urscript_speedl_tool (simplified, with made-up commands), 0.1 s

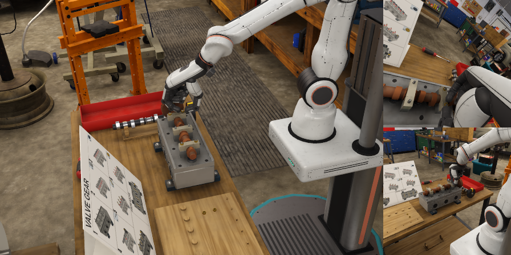R -72 807 1291, 1 100 -1, -98 1 18, 2, tips 24 50 155, 25 84 157, 9 62 105, -14 57 94, -30 56 85. Base. Camera 958, -3 56 83, 100 5 0

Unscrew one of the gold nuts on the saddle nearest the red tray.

speedl(in_tool([0.000, 0.000, 0.000, 0.01, 0.01, 0.90]), a=5)
rq_move(252)
set_thumb([0.000, 0.000, 0.000])
set_index([0.000, 0.000, 0.000])
set_middle([0.000, 0.000, 0.000])
set_ring([0.000, 0.000, 0.000])
set_little([0.000, 0.000, 0.000])
set_base([0.000, 0.000, 0.00])
